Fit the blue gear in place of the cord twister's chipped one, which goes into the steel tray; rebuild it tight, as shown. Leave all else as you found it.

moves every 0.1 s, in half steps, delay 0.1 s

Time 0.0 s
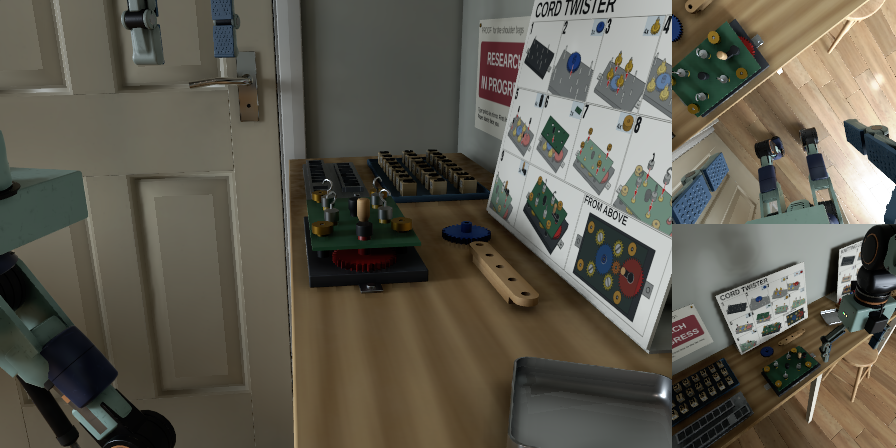C518 R460507407500600499470499405138e382427446

hold
B501499501
B503495505
B506490510
B509484514
B512480518
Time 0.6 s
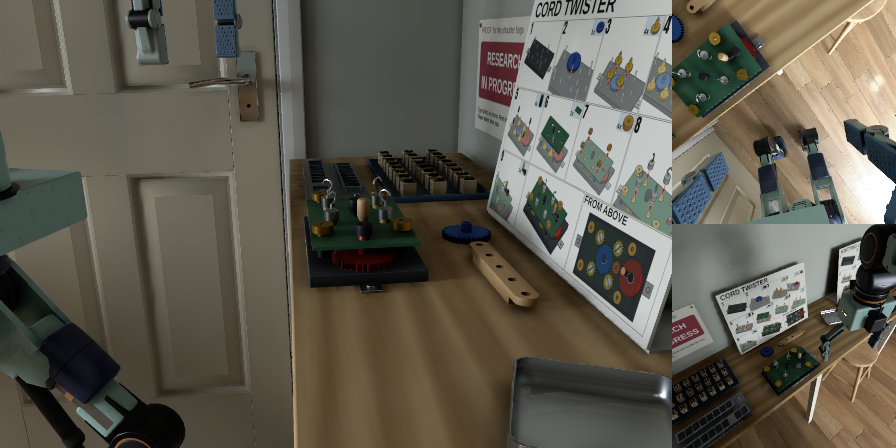C518 R462507407500600499472499404138e383427444

B515476523
B517472527
B518470529
B520468531
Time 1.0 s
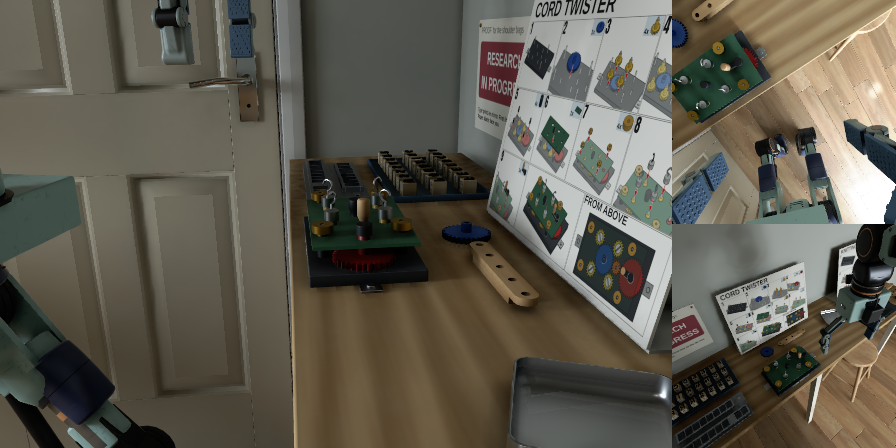C518 R468507402500600499478499402138e387427434

B522466532
B522465533
B522464534
B522464535
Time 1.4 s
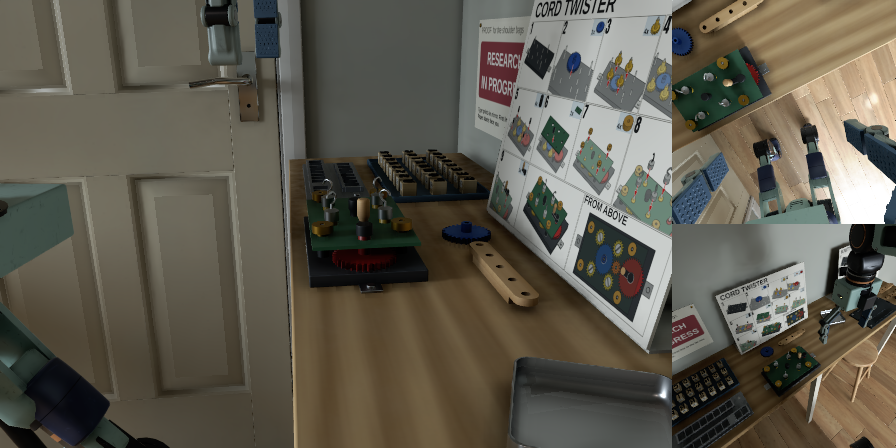C518 R478507396500600499488499401138e394427420

B522465534
B520468531
B518471528
B517473526
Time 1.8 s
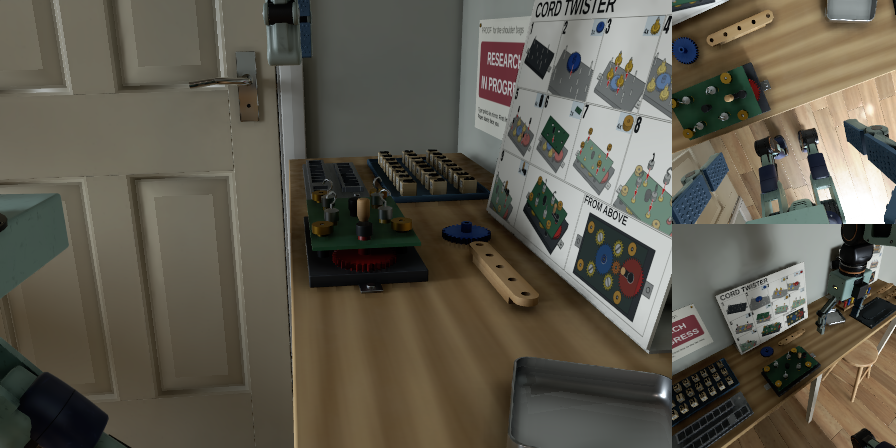C518 R488507391500600499498499400138e402427406

B515476523
B512480519
B509485514
B506490510
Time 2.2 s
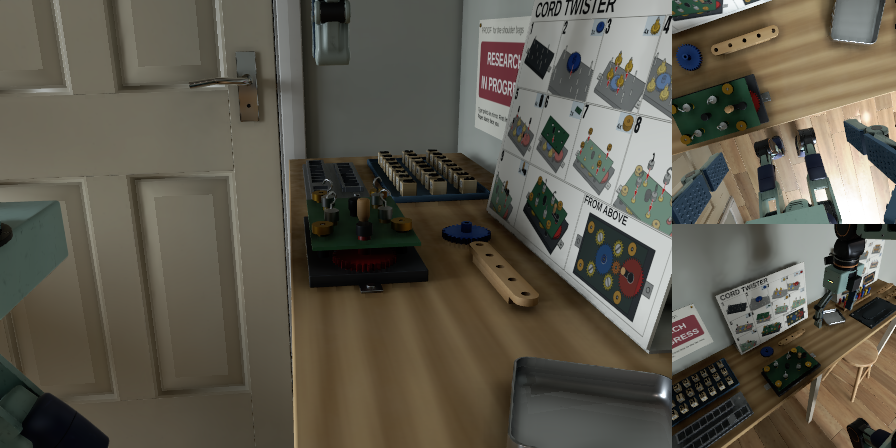C518 R496507388500600499506499400138e410427396

B503495505
hold
hold
R500500504500504500460
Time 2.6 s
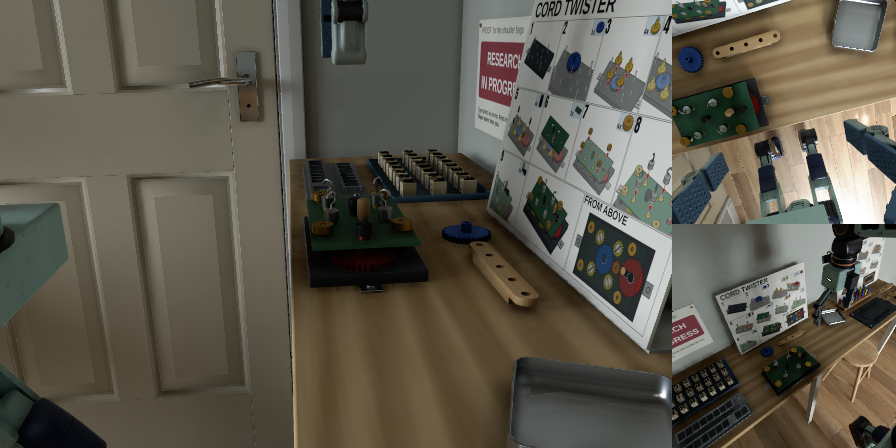C518 R498507388500600499507499400138e411427395

R507502527502524500460
R513508553502550500460
R519520572500576502460
R520534578500594502460
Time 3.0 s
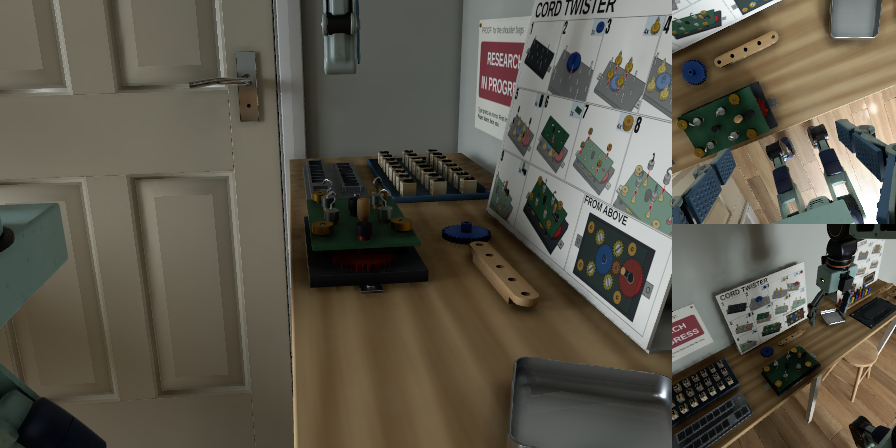C518 R499508394500600500487500401117e412427396

R517554571500604500460
R514570555500606500460
R510584535502602500460
R504594520502598500470
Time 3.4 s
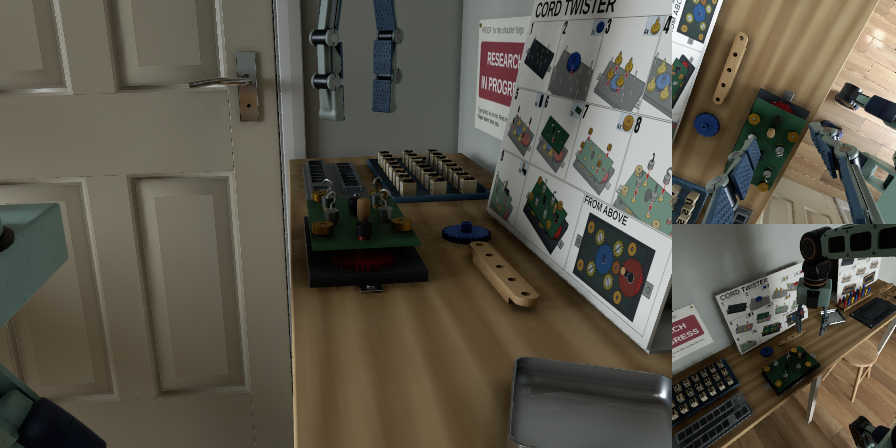C518 R503519409499600499423499436060e418429399

R501580508500576500500
R500558502500554498500
R500530500500528498500
hold
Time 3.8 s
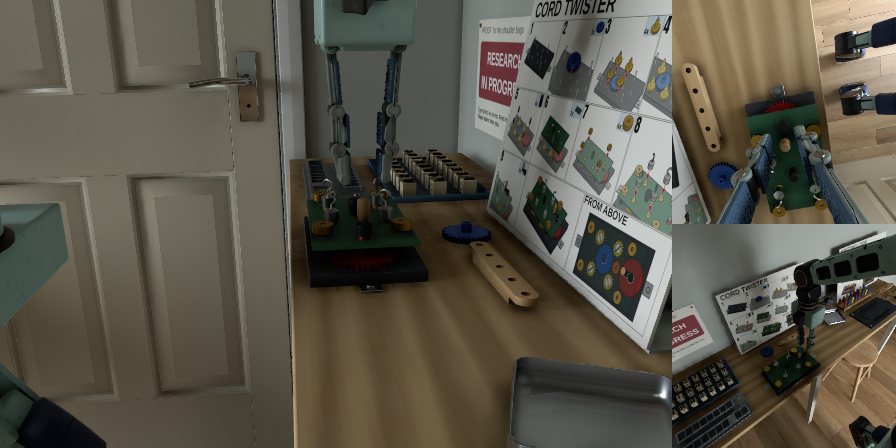C518 R504536412500600500401500490030e424431402

hold
hold
R500516500500508500500
R500536500500516500500
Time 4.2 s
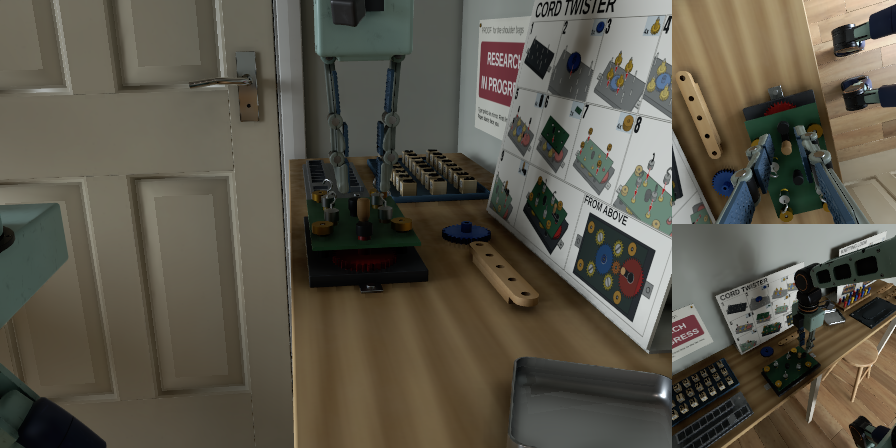C518 R504537412500600500400500493030e424431402

R500546500500520500500
R502544500500522500500
R500536500500516500500
R500526500
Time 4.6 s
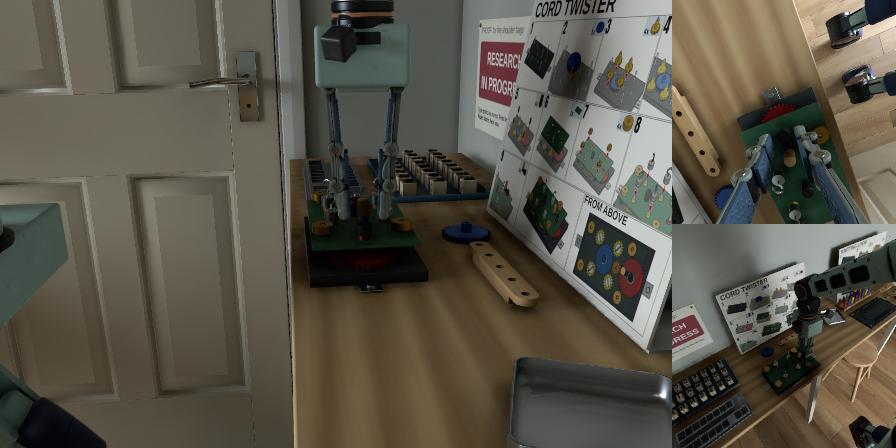C518 R504546412500600500400500508030e428433403

R500514500500502498500
hold
hold
R500500500
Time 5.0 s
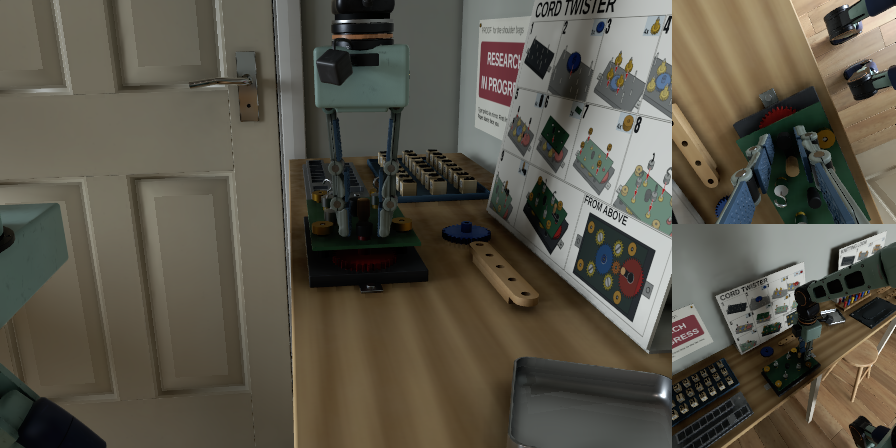C518 R504550412500600500401500511030e430433403

R500500500500500500470
hold
hold
hold
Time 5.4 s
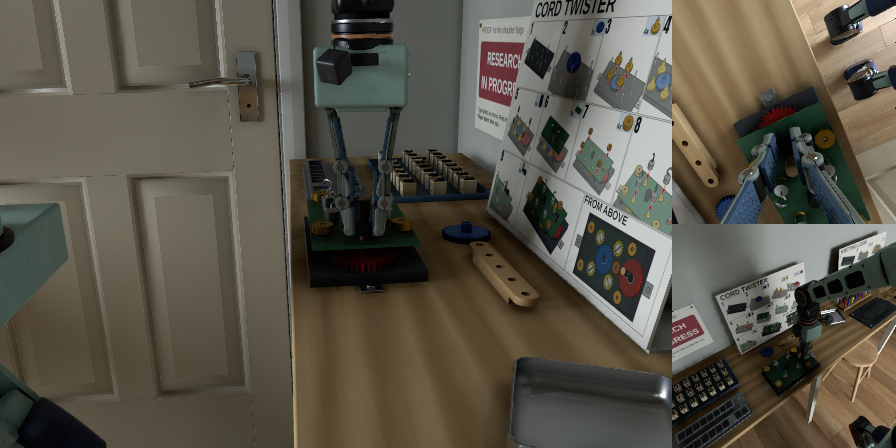C518 R504550412500600500401500511018e430433403

hold
hold
R500490500
R500472500
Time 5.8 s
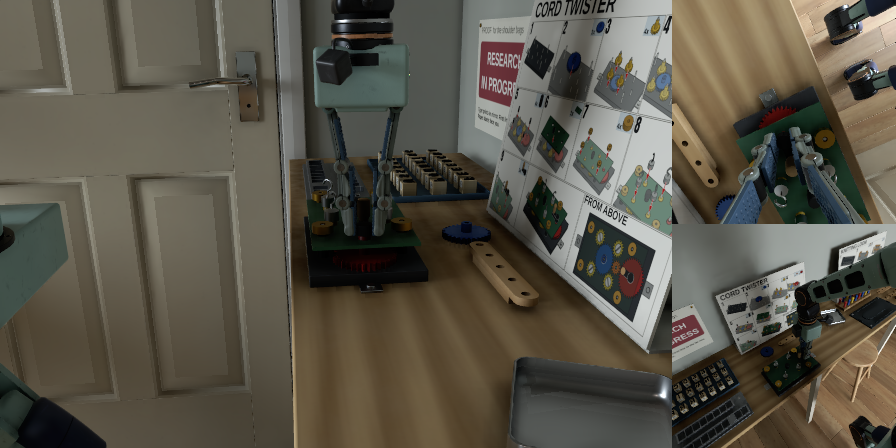C518 R504550412500600500401500511018e430433403

R498458498
R497456494
R492462479
R483482455
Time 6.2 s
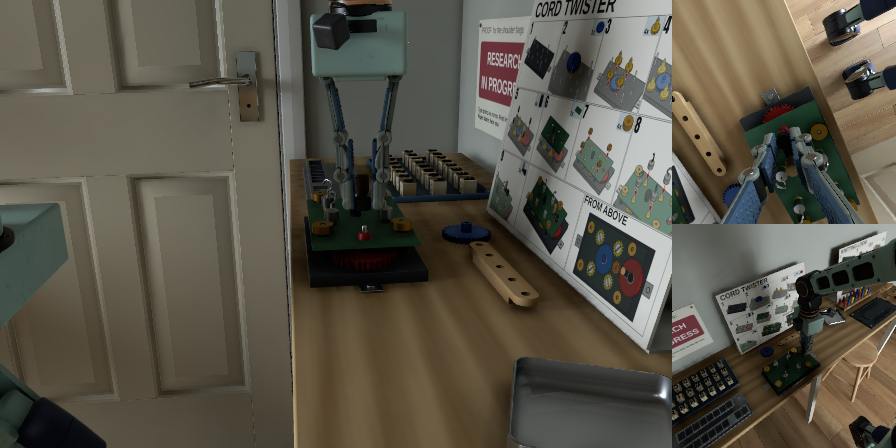C518 R503541411501600500401501511018e426431403

R477498434
R472510424
R475528430
R481550450
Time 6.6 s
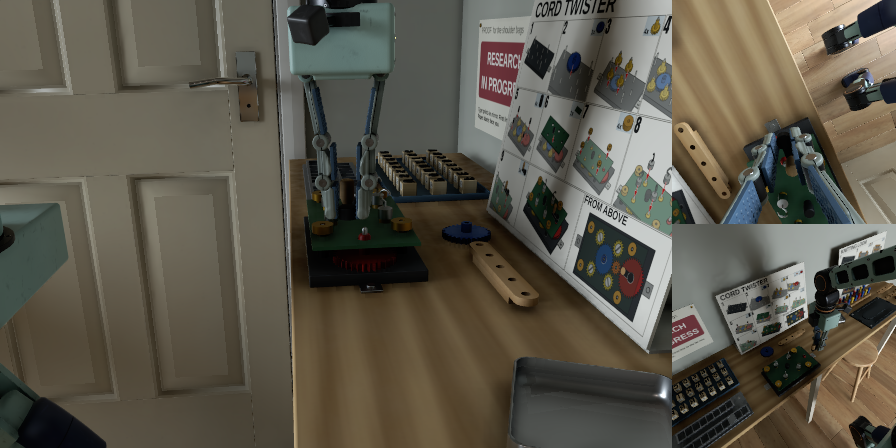C518 R498542396501600500401501511018e421430399

R489566473
R497574488
R500564498
R500548500
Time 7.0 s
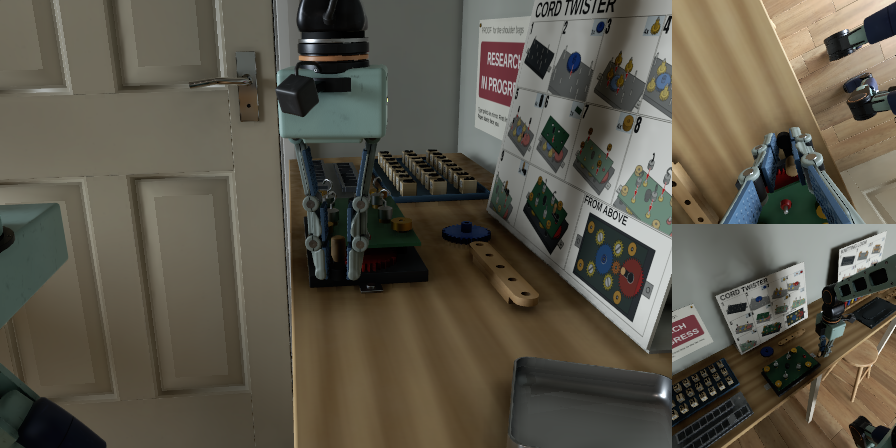C518 R496556391500600500401500511018e426432398

R500528500
R500512500
hold
hold
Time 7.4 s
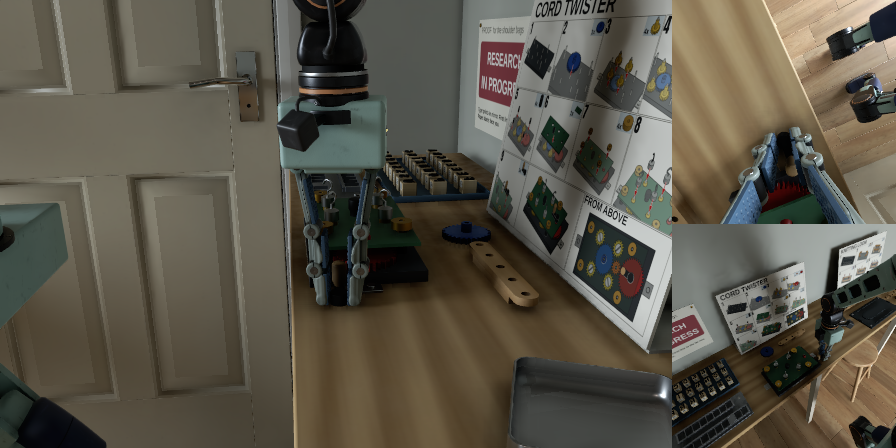C518 R496561391500600500401500511018e430433398

R500502500500500500512
hold
hold
hold
R498486500
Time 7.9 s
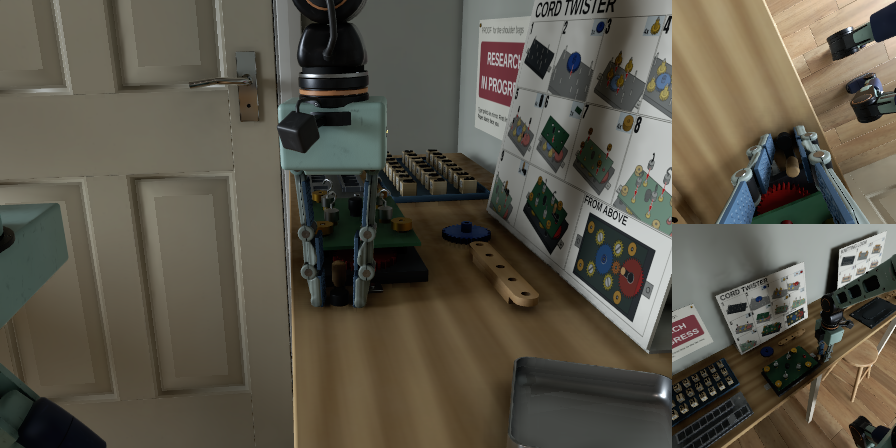C518 R496561391500600500401500511030e430433398

R500462500
R500438502500498500500
R501424506500496500500
R500422518500492500500
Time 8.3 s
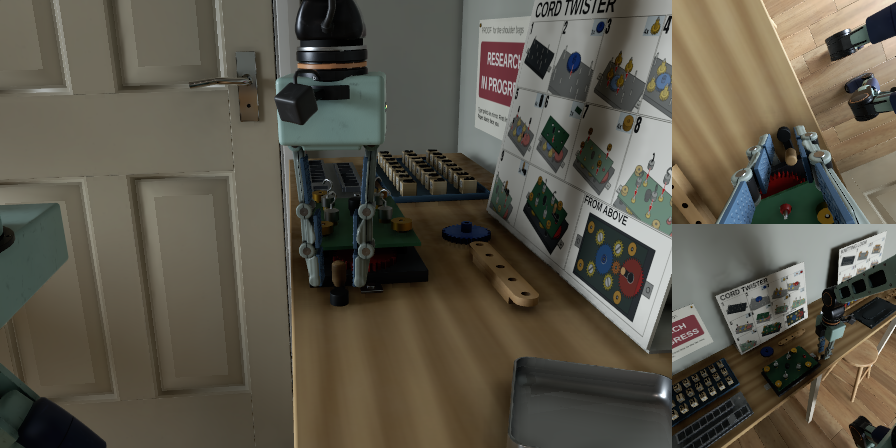C518 R496552391501600500401501510030e423430398

R498432536500490502500
R498450560500488502500
R496474583500488502500
R496490597500490500500
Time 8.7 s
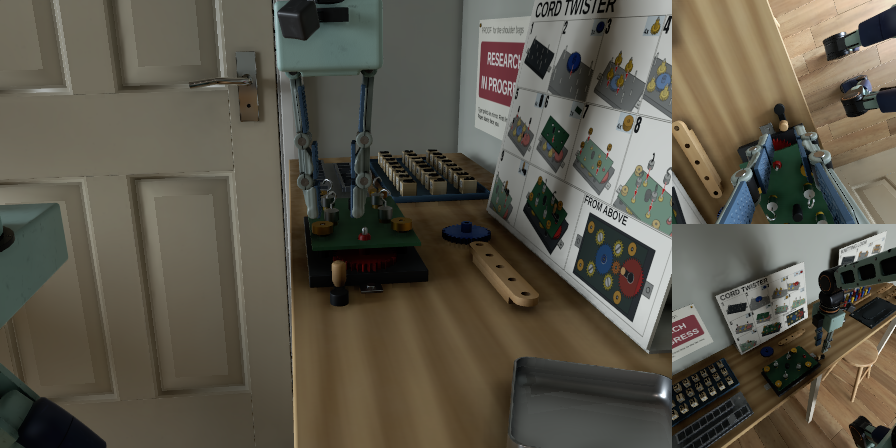C518 R496539399500600500400500503030e417428399

R496498603500490500500
R497500589502490502500
R495500573502492502500
R496500545
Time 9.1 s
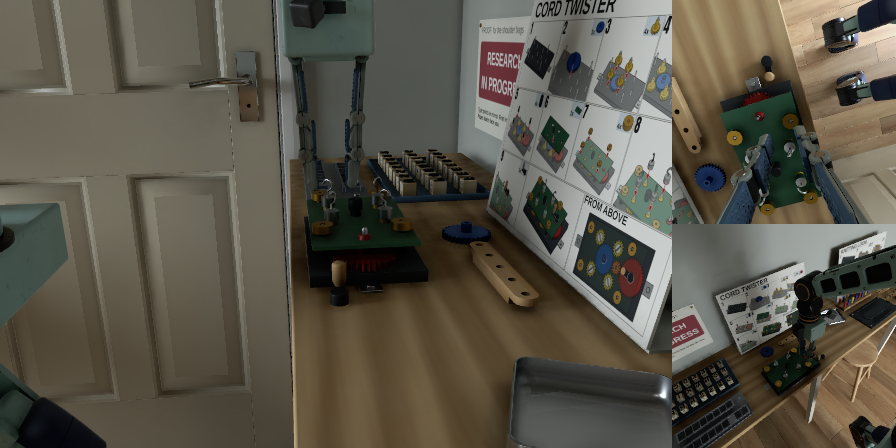C518 R495538420500600500400500495030e418429403

R498502520
hold
R502500500
hold
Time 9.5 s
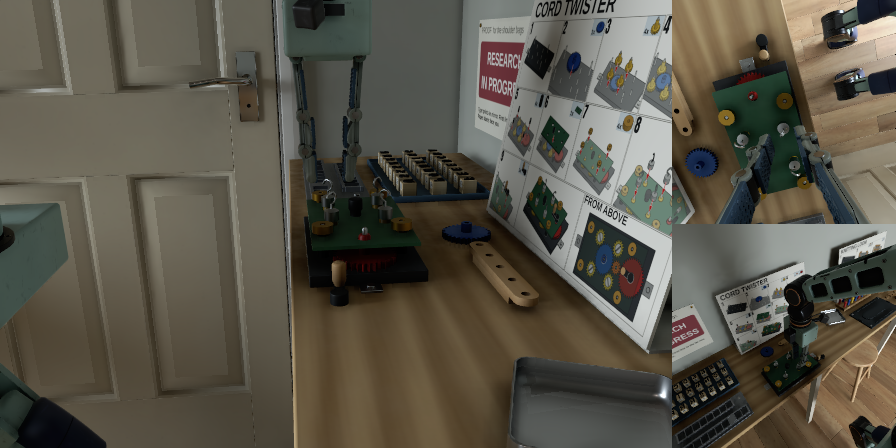C518 R495538426500600500400500494030e419429405

R500508500
R500524498
R500538498500498500500
R500544498
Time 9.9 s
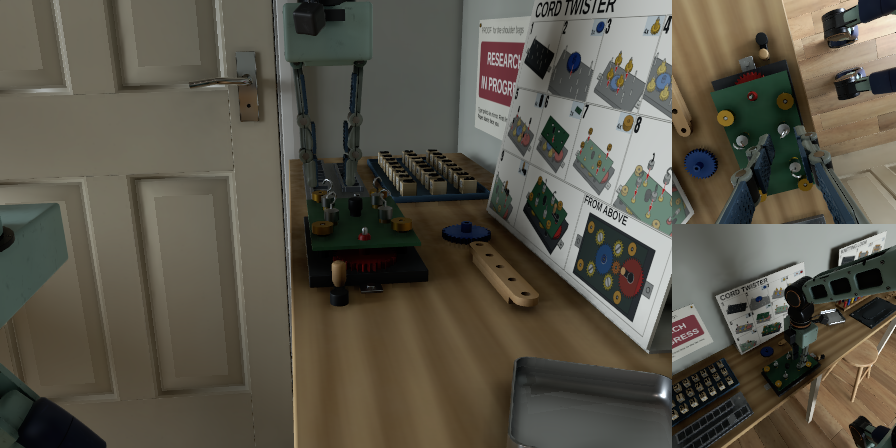C518 R495541426500600500400500494030e421430405

R500540500
R500530500
R500520500
R500510500
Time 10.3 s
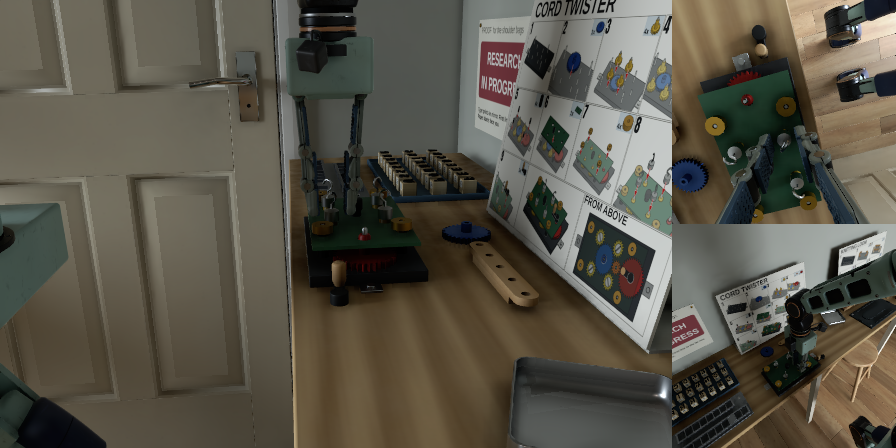C518 R495549426500600500400500493030e424431406

hold
hold
R500500500500500500470
hold
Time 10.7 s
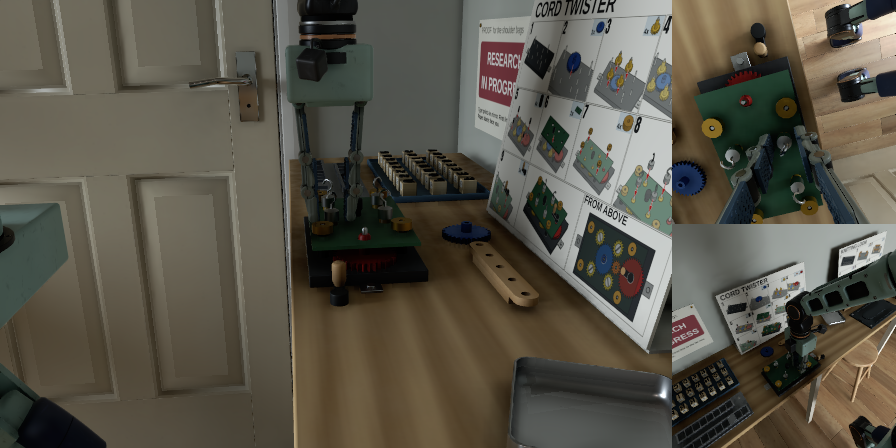C518 R495550426500600500400500493030e424431406

hold
hold
hold
hold
